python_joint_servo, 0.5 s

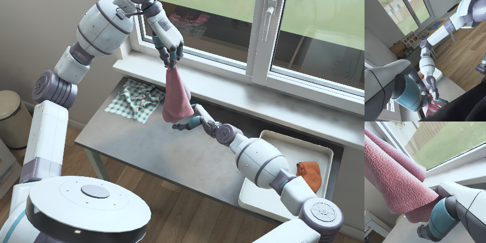R joints 107 38 -93 96 130 -13 21, 754 122 138, -32 87 -38, 94 34 0, 41, tips 21 27 153, 30 89 155, 6 89 155. L joints 125 32 -54 76 116 -105 -48, 741 123 475, 0 -1 -100, 26 97 -1, 0, tips 23 -47 154, 24 -69 156, 9 -56 79. Torso joints 368. Base. Camera -31 -322 1315, 53 29 -80, 42 -91 -4
right.servo_j([1.875, 0.659, -1.619, 1.682, 2.274, -0.227, 0.361])
right.gripper.move(0.041)
right.move_thumb(0.021, 0.027, 0.153)
right.move_index(0.030, 0.089, 0.155)
right.move_middle(0.006, 0.089, 0.155)
left.servo_j([2.177, 0.561, -0.937, 1.324, 2.029, -1.832, -0.829])
left.gripper.move(0.000)
left.move_thumb(0.023, -0.047, 0.154)
left.move_index(0.024, -0.069, 0.156)
left.move_middle(0.009, -0.056, 0.079)
torso.move(0.368)
base.move(0.000, 0.000, 0.000)

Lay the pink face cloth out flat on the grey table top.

right.servo_j([1.878, 0.655, -1.623, 1.681, 2.272, -0.223, 0.364])
right.gripper.move(0.025)
right.move_thumb(0.021, 0.036, 0.153)
right.move_index(0.030, 0.079, 0.155)
right.move_middle(0.006, 0.081, 0.155)
left.move_thumb(0.023, -0.064, 0.147)
left.move_index(0.028, -0.050, 0.148)
